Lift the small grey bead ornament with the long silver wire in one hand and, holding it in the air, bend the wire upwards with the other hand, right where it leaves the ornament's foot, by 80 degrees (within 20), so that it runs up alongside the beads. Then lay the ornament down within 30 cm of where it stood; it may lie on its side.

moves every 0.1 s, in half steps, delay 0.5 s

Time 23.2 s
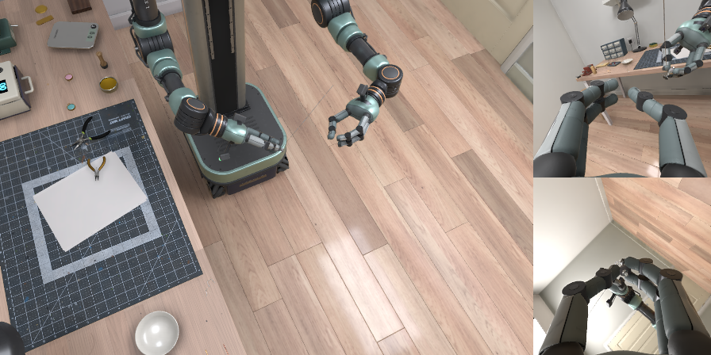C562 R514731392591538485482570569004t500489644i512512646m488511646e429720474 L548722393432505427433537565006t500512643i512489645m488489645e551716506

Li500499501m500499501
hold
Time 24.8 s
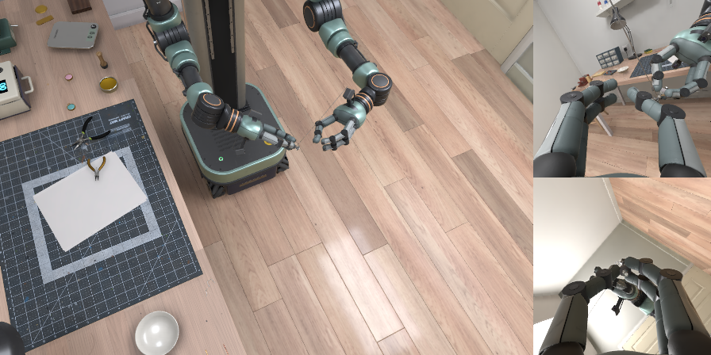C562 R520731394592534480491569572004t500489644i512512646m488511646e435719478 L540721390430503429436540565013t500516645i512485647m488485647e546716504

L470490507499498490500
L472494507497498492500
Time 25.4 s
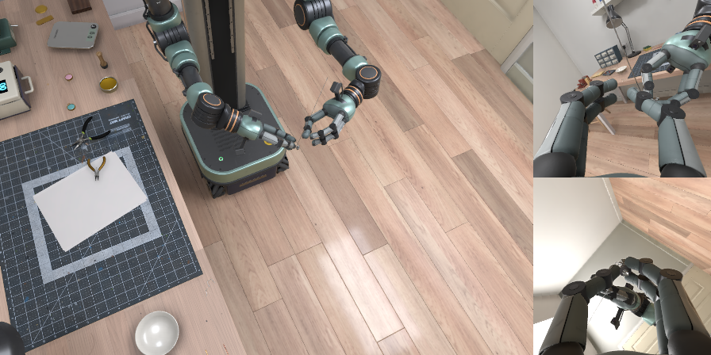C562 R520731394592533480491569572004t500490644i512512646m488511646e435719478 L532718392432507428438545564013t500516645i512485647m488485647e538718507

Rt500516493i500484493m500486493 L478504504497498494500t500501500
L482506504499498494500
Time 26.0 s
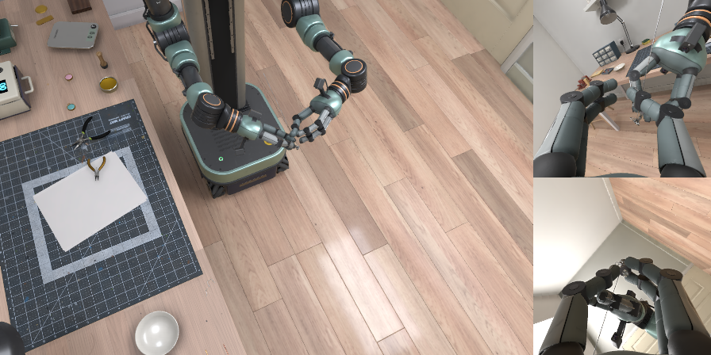C562 R520731394592533480491569572004t500490644i512512646m488511646e435719478 L524718393434512426441552561013t500515646i512485647m488485647e529718509

hold
hold
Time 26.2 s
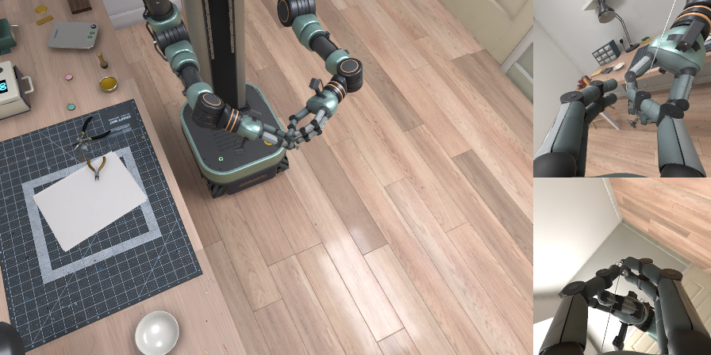C562 R520731394592533480491569572004t500489644i512512646m488510645e435719478 L522719393435513426442554561012t500515645i512485647m488485647e526718509

hold
R490498499498500504500 L515492515
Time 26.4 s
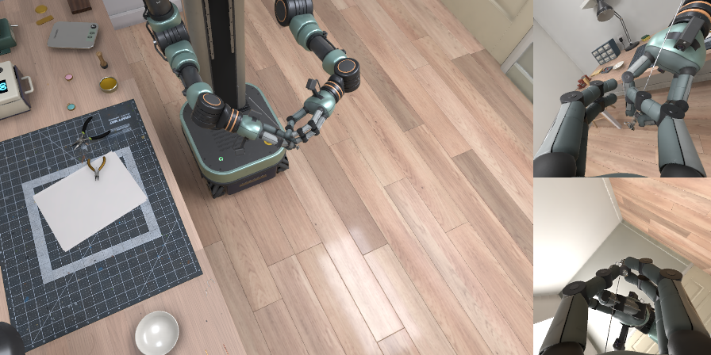C562 R520731394592533480491569572004t500489644i512512646m488510645e435719478 L521720393435514426442554561013t500516645i512485647m488485647e525718509

R477498494495500511500 L531484531
R465498491491500517500 L544480546
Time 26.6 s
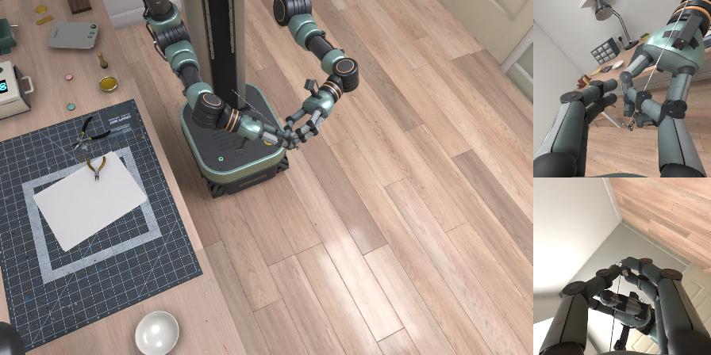C562 R520731394592533480491569572004t500489644i512512646m488510645e435719478 L521720394435514425443555561013t500516645i512485647m488485647e525718509

R453498488490500523500 L551478554t500499500
R440500483487500529500 L551482556
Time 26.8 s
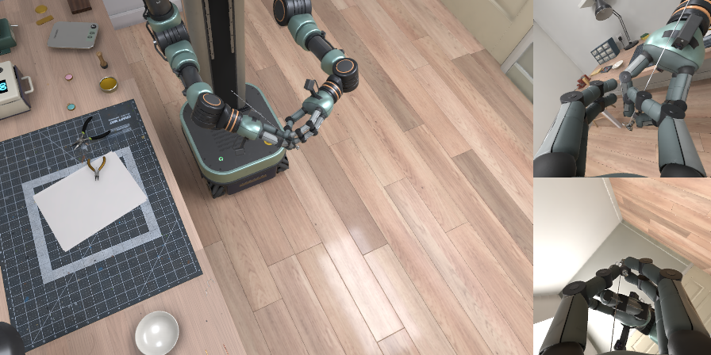C562 R520731394592533480491569572004t500489644i512512646m488510645e435719478 L521720394435514425443555561014t500516645i512485647m488485647e525718509

R428500478483500534500 L547486554
R417500475479500538500 L541488549
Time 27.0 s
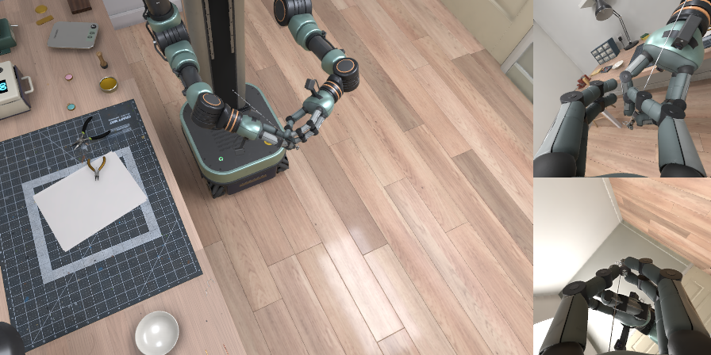C562 R519731393591535480489569571004t500489645i512511646m488510645e433719477 L523720395435515425443555561014t500516646i512485647m488485647e528719512

R409500474478500544500 L536490543
R407500474478500544500 L527492534
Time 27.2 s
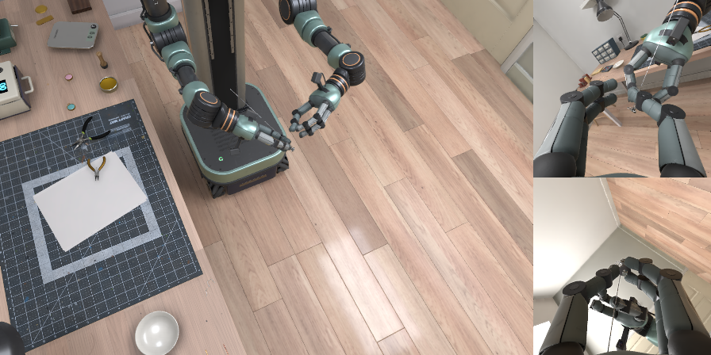C562 R515731392589541478484571569004t500489645i512511646m488510645e430720476 L528717401435515425443555561014t500516646i512485647m488485647e534719517

R407500472478498544500 L520494526
R405502473478498546500 L511496515
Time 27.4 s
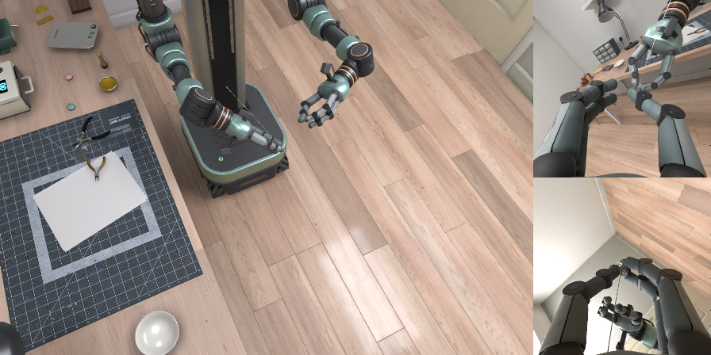C562 R508732390583550476476572565004t500489645i512511646m488510645e425720474 L534716407435515425443555561013t500516646i512485647m488485647e541719524

R405502471476500548500
R407504472478500546500
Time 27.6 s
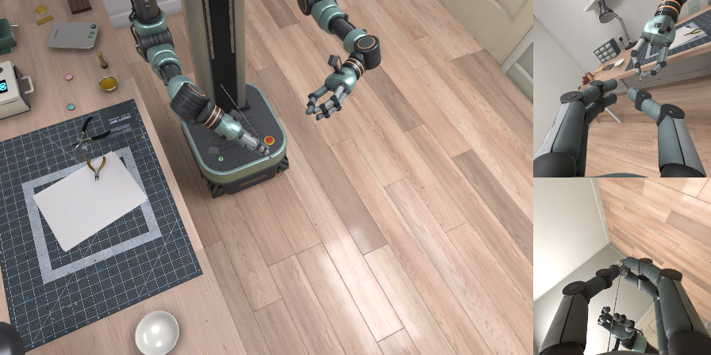C562 R498732387575560472464572559004t500489645i512511646m488510645e418719471 L538715412435515425443555561013t500515646i512485647m488485647e548718529

R407504472478500544500
R407502472478500544500
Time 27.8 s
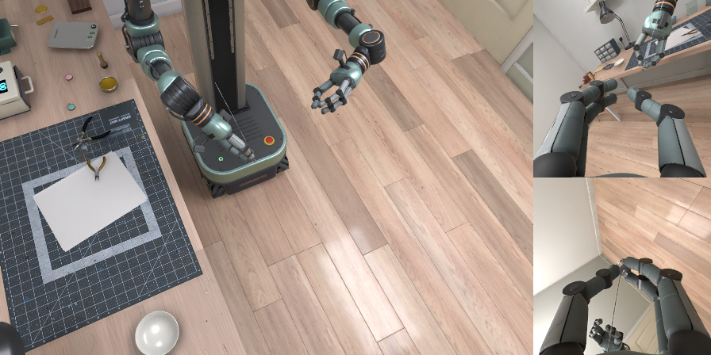C562 R487732383564569466452570553004t500489645i512511646m488510645e412718468 L541714415435515425443555561013t500515646i512485647m488485647e551717533

R407504474478500546500
R407504474476500546500
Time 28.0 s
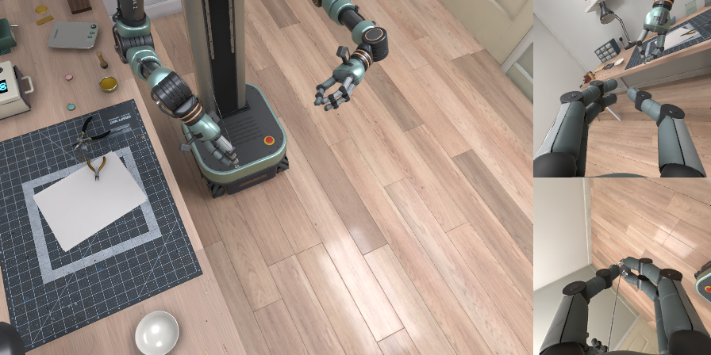C562 R477733380551576461440565547004t500489645i512511646m488510645e406717466 L542714416435514425443555561013t500515646i512485647m488485647e552717533

R407504474476500546500
R407504474478500546500
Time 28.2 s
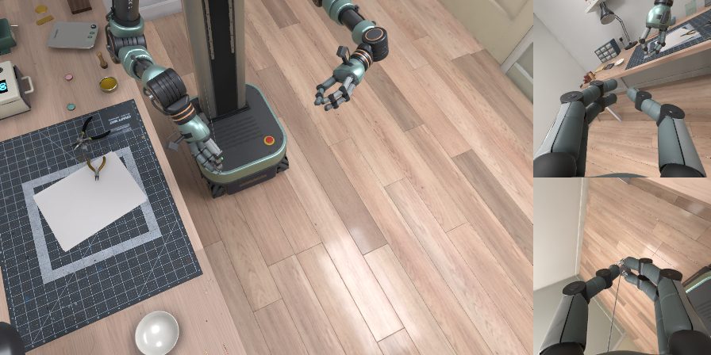C562 R466734376538580454429557541004t500489645i512511646m488510645e401715464 L542714416435514425443555561013t500515646i512485647m488485647e552717533

R407506472478500544500
R405506473476500546500
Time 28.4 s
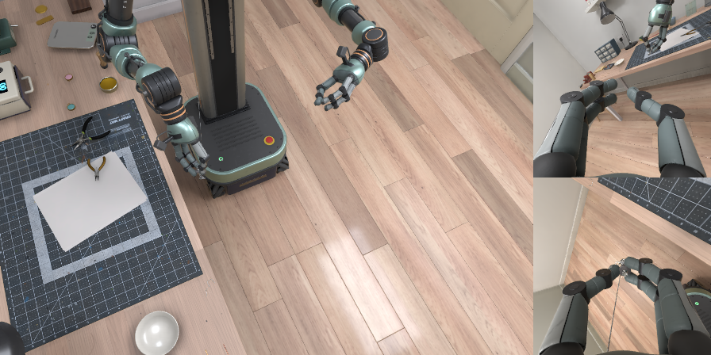C562 R455734373524582447420547537004t500489645i512511646m488510645e396713464 L542714416435514425443555561013t500515646i512485647m488485647e552717533

R407506474476500546500
R407506474478500544500
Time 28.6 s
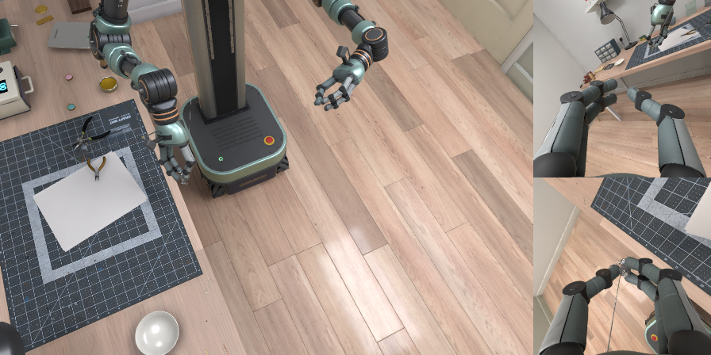C562 R445735370510579440413536533004t500489645i512511646m488510645e391712465 L542714416435514425443555561013t500515646i512485647m488485647e552717533

R411506476480500542500
R415506476480500542500
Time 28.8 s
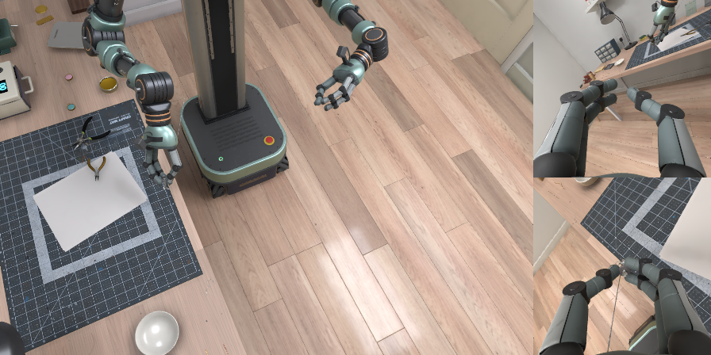C562 R431736366494573432407519530004t500489645i512511646m488510645e387709466 L542714416435514425443555561013t500515646i512485647m488485647e552717533

R424508479479500538500
R434518482483500532500
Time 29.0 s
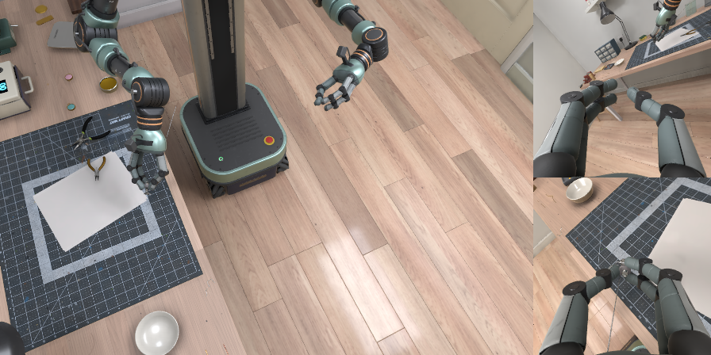C562 R423736363484567427405509529004t500489645i512511646m488510645e383707468 L542714416435514425443555561013t500515646i512485647m488485647e552717533

R442528485486500527500
R457540490490500521500t500517491i500485493m500487494
